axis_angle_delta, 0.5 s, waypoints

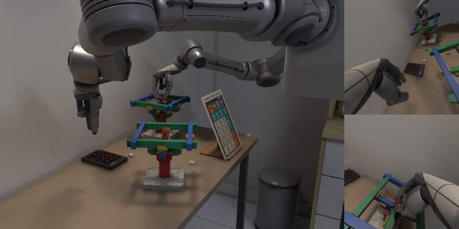R 684 -108 957, -1 20 -98, 99 14 2, 9, tips 16 36 134, 26 62 135, 7 60 135, -11 47 60. L 574 356 979, 0 0 -100, -82 57 0, 25, tips 15 -30 134, 25 -71 135, 7 -71 135, -11 -43 71. Base. Camera -129 960 1288, 55 -78 -29, -82 -58 0

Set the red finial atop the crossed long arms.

right position: 0.0 0.0 -0.3; gripper: 0.0; thumb: 0.0 0.6 -0.2; index: 0.0 -0.4 -0.1; middle: 0.0 -0.3 -0.1; ring: 0.0 0.0 0.0
left position: 0.0 0.0 0.0; gripper: 2.6; thumb: 0.0 0.0 0.0; middle: 0.0 0.0 0.0; ring: 0.0 0.0 -0.1
base: 0.0 0.0 0.0
